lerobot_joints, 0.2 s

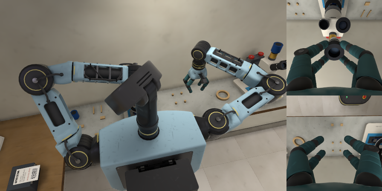R joints 109 77 -92 122 102 -101 -43, 382 -300 1118, 0 0 -100, 0 100 0, 42, tips 18 -29 131, 19 29 131, -19 29 131, -19 -29 131. L joints 149 20 -101 125 101 -76 12, 378 3 1232, 66 -1 -75, 1 100 0, 21, tips 19 19 130, 19 -18 130, -19 -18 130, -19 18 130. Torso joints 757. Base. Camera -309 41 1875, 68 -7 -73, -19 -98 -8
{"right_j1.pos": 108.5, "right_j2.pos": 76.9, "right_j3.pos": -91.6, "right_j4.pos": 122.5, "right_j5.pos": 102.4, "right_j6.pos": -101.1, "right_j7.pos": -43.2, "right_grip.pos": 38, "right_thumb_x.pos": 18.2, "right_thumb_y.pos": -29.4, "right_thumb_z.pos": 131.1, "right_index_x.pos": 18.6, "right_index_y.pos": 29.0, "right_index_z.pos": 131.3, "right_middle_x.pos": -18.6, "right_middle_y.pos": 29.2, "right_middle_z.pos": 130.7, "right_ring_x.pos": -18.6, "right_ring_y.pos": -29.2, "right_ring_z.pos": 131.4, "left_j1.pos": 149.0, "left_j2.pos": 19.7, "left_j3.pos": -101.5, "left_j4.pos": 124.9, "left_j5.pos": 100.7, "left_j6.pos": -75.8, "left_j7.pos": 11.8, "left_grip.pos": 19, "left_thumb_x.pos": 18.5, "left_thumb_y.pos": 18.7, "left_thumb_z.pos": 130.0, "left_index_x.pos": 18.6, "left_index_y.pos": -18.4, "left_index_z.pos": 130.2, "left_middle_x.pos": -18.6, "left_middle_y.pos": -18.5, "left_middle_z.pos": 130.0, "left_ring_x.pos": -18.6, "left_ring_y.pos": 18.5, "left_ring_z.pos": 130.3, "t1.pos": 757.0, "forward.pos": 0.0, "left.pos": 0.0, "turn_left.pos": 0.0}

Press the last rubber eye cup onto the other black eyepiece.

{"right_j1.pos": 108.5, "right_j2.pos": 76.7, "right_j3.pos": -91.6, "right_j4.pos": 122.4, "right_j5.pos": 102.4, "right_j6.pos": -101.1, "right_j7.pos": -43.2, "right_grip.pos": 38, "right_thumb_x.pos": 18.4, "right_thumb_y.pos": -29.4, "right_thumb_z.pos": 130.6, "right_index_x.pos": 18.6, "right_index_y.pos": 28.9, "right_index_z.pos": 131.4, "right_middle_x.pos": -18.6, "right_middle_y.pos": 29.2, "right_middle_z.pos": 130.6, "right_ring_x.pos": -18.6, "right_ring_y.pos": -29.2, "right_ring_z.pos": 131.5, "left_j1.pos": 150.3, "left_j2.pos": 11.4, "left_j3.pos": -99.7, "left_j4.pos": 126.6, "left_j5.pos": 99.4, "left_j6.pos": -74.4, "left_j7.pos": 21.9, "left_grip.pos": 5, "left_thumb_x.pos": 17.3, "left_thumb_y.pos": 5.6, "left_thumb_z.pos": 125.0, "left_index_x.pos": 22.6, "left_index_y.pos": 2.5, "left_index_z.pos": 121.2, "left_middle_x.pos": -14.6, "left_middle_y.pos": 2.6, "left_middle_z.pos": 120.9, "left_ring_x.pos": -14.6, "left_ring_y.pos": -2.6, "left_ring_z.pos": 121.2, "t1.pos": 756.5, "forward.pos": 0.1, "left.pos": 0.1, "turn_left.pos": 0.0}
